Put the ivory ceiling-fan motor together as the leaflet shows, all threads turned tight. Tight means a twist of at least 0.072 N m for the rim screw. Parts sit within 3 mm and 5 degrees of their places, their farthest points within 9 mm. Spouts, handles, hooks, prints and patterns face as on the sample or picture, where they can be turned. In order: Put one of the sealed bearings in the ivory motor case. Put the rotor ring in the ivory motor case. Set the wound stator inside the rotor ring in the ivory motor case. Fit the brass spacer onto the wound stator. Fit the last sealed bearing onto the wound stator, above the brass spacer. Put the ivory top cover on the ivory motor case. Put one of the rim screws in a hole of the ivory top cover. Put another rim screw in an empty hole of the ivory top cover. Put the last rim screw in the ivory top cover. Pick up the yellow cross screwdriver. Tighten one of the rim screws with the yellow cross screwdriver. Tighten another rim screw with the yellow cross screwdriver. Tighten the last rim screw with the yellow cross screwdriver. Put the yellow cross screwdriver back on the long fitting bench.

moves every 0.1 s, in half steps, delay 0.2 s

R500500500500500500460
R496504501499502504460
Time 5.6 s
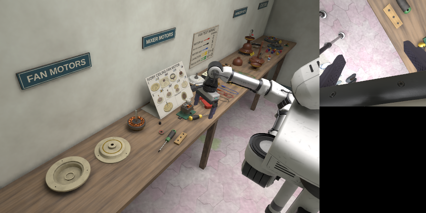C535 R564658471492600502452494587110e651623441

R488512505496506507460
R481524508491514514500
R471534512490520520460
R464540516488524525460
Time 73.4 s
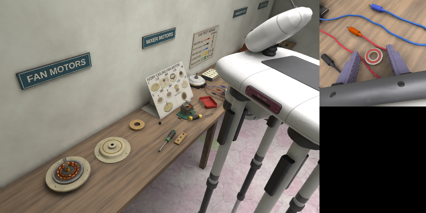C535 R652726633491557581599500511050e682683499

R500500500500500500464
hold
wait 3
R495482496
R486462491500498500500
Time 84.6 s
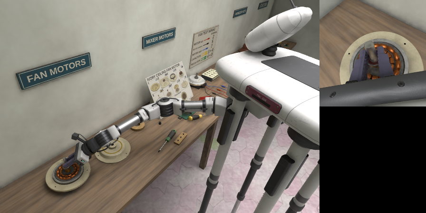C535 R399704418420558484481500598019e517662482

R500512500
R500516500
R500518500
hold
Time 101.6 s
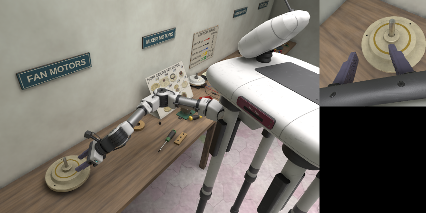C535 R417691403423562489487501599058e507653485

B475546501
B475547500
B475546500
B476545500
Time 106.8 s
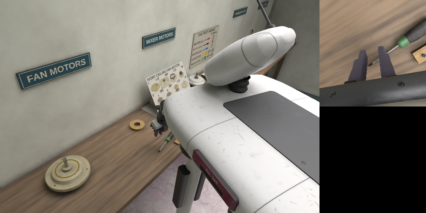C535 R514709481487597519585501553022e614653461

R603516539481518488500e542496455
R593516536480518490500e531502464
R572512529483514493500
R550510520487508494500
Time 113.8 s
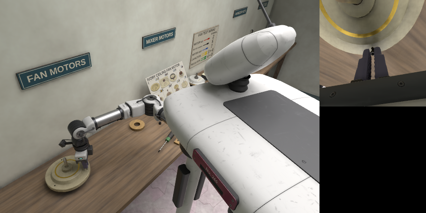C535 R421713421500600499484501599008e499651468

R500510500
R500512500
R500514500
R500510500
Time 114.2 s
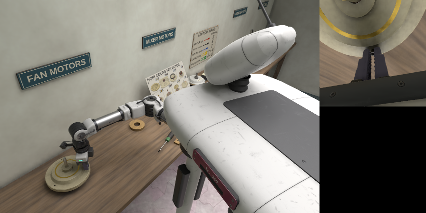C535 R422715421500600499484501599008e499653468

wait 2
R500500500
R500498500
hold
R500496500
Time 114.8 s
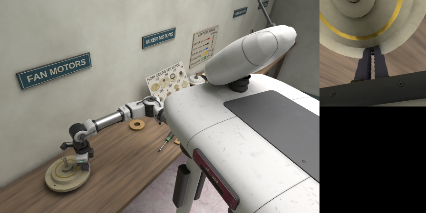C535 R422716421500600499484501599008e499653468

hold
hold
R500500500
hold
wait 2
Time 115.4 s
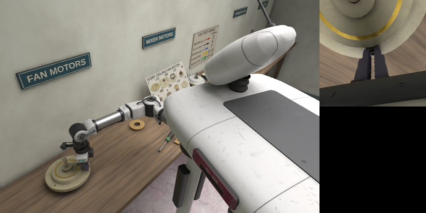C535 R422716421500600499484501599008e499653468

R500500500500500500510
R500500500500500500507
hold
hold
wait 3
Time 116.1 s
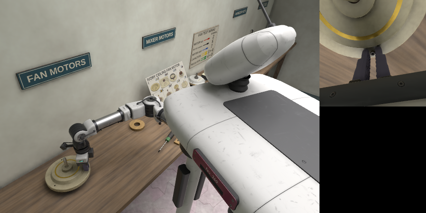C535 R422716421500600499484501599015e499653468

R502486501
R504466501500500500507
R527462515500504506500
R559478533500506515500
R585494548498510520500
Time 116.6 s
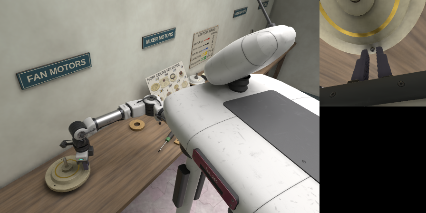C535 R423711422499600500484500599015e501650470

R596500554495510522500
R598502554495510522500
R600502555498510520500e653518540
R600500555499510516500e648520524
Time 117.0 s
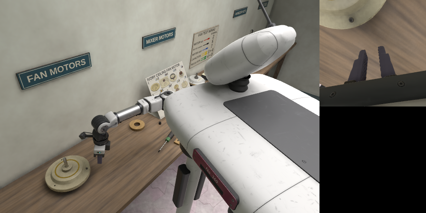C535 R442710432484599498491500600022e527652482

R601500558500510513500
R601500558499510508500
R603502558500510506500
R601502558499510504500
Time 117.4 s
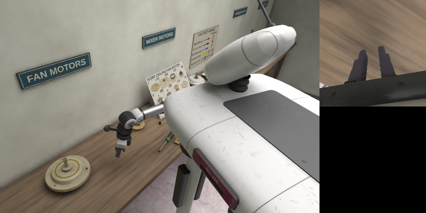C535 R462711444474596500498500600022e558655485

R603502558499510502500
R603502558500510500500
R605502559501510496500
R605504559500510494500e614494440
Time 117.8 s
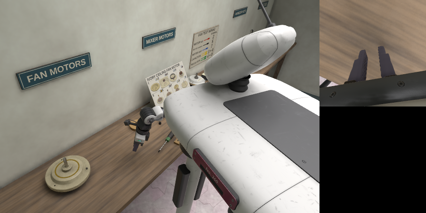C535 R483711455471596501505500600022e587655478

R606504557499510491500
R608504557497510489500
R608502557499510485500
R608502557497510482500
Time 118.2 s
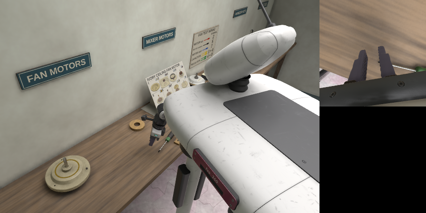C535 R505712467476597503512500599022e609652465

R608504557498510480500
R608506557497510478500
R603506554497510478500e530474465
R583506543496508480500e517484478
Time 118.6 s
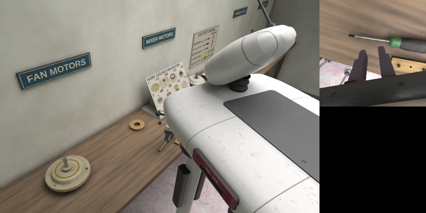C535 R527712478489599502519500598022e620646454

R559506531499506485500e511488487
R534506517499504491500e504490493
Re501490498
hold
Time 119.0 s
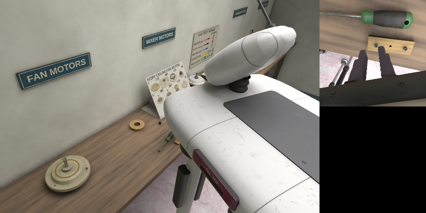C535 R540713485499600500524500597022e623643451

hold
hold
R499518502
R499536502
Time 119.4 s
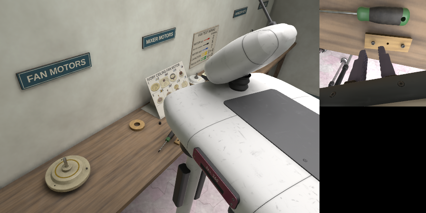C535 R540713485500600500524500597022e623643451

R499546502
R497544501
R498536499
R500528500
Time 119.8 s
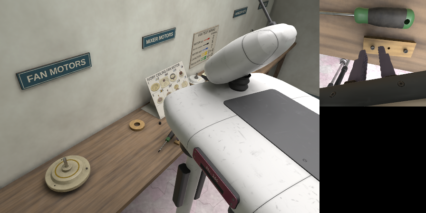C535 R540721485500600500524500597022e623647452

R500514500
R500506500
hold
R500500500500500500478
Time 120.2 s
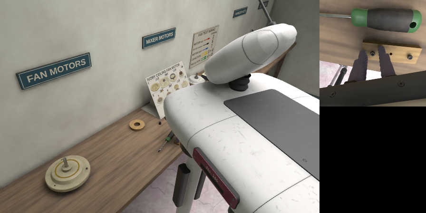C535 R540725485500600500524500597022e622649452

hold
hold
hold
hold
hold
